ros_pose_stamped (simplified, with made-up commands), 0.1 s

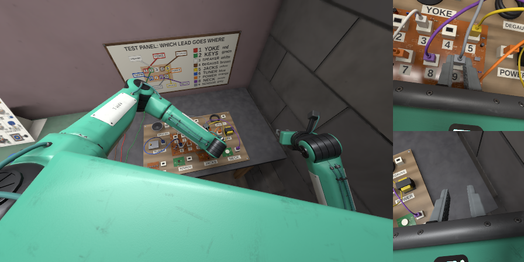R 499 -304 239, 70 0 -71, 10 -99 10, 30. L 491 32 68, 58 25 -78, 39 -92 -1, 17. Base. Camera 122 12 736, 52 11 -85, 20 -98 0
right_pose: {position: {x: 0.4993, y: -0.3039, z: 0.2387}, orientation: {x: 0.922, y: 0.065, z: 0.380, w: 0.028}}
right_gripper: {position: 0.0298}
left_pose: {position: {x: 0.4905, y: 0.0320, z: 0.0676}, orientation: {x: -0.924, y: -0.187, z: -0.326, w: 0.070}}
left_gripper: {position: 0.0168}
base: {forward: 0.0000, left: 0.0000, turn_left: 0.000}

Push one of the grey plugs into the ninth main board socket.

right_pose: {position: {x: 0.4993, y: -0.3040, z: 0.2386}, orientation: {x: 0.922, y: 0.065, z: 0.380, w: 0.029}}
left_pose: {position: {x: 0.4902, y: 0.0318, z: 0.0618}, orientation: {x: -0.924, y: -0.186, z: -0.326, w: 0.070}}
left_gripper: {position: 0.0000}
